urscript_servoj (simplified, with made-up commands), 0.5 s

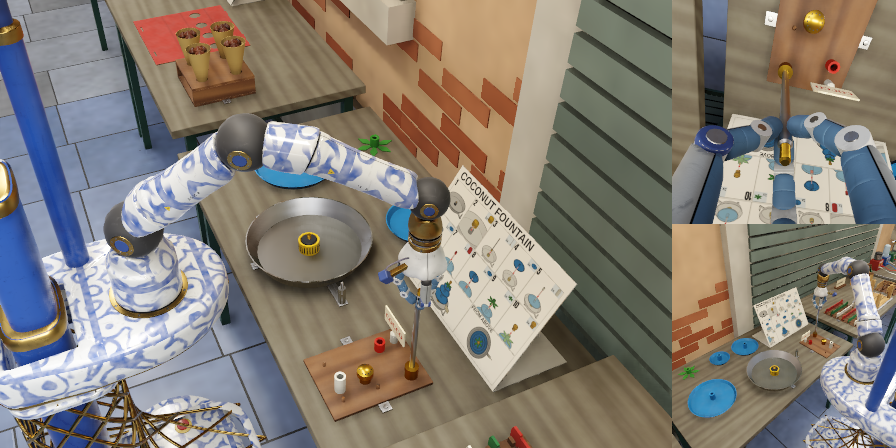R joints 38 40 10 75 -7 66 -100, 527 -297 986, 0 -1 -100, 30 95 -1, 6, tips 0 -10 146, 10 6 146, -10 6 146. Torso joints 540. Base. Camera -18 -1133 2046, 30 69 -66, 91 -41 0
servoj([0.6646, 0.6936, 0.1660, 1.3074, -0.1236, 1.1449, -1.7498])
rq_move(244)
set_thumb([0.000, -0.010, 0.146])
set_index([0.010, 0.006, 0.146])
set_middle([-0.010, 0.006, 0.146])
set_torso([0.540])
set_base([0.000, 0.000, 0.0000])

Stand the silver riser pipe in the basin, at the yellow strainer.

servoj([0.6675, 0.6366, 0.1766, 1.2593, -0.1171, 1.2478, -1.7697])
rq_move(255)
set_thumb([0.000, 0.005, 0.138])
set_index([-0.009, -0.005, 0.133])
set_middle([0.009, -0.005, 0.133])
